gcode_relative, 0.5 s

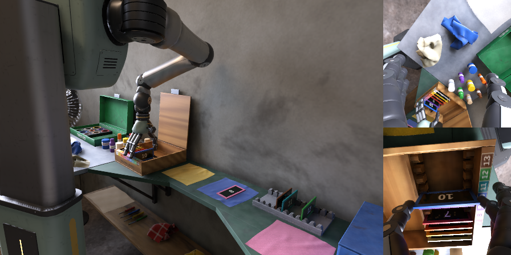R 393 -30 78, 0 1 -100, -90 43 0, 103, tips 0 -63 145, 23 79 145, 0 57 147, -23 80 144. L 368 373 303, -1 0 -100, 97 25 -1, 126, tips 0 76 145, 23 -74 147, 0 -74 147, -23 -74 147. Base. Camera -543 -585 454, 92 32 -24, 33 -94 2

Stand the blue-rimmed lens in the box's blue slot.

T1 G91 G1 X-0.1 Y0.2 Z0.6 A0.0 B0.0 C0.0 S105.1
T1 M100 (thumb) 0.0 -10.8 -1.6
T1 M100 (middle) 0.0 15.5 -0.6
